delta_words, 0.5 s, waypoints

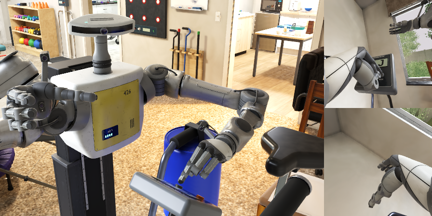R -160 185 489, 84 -17 -52, -54 -12 -83, 104, tips 9 -10 133, 25 112 135, 7 113 135, -11 113 131. L 53 438 638, -65 58 -49, 10 71 70, 0, tips 23 -48 87, 18 -52 135, 6 -47 80, -11 -43 72. Camera 1596, 0 38 93, 100 -1 0

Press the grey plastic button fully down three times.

R right 1 up 1 away 1 L left 5 down 9 near 5 tipaway 0t500499501i500501500m500500500r500500500
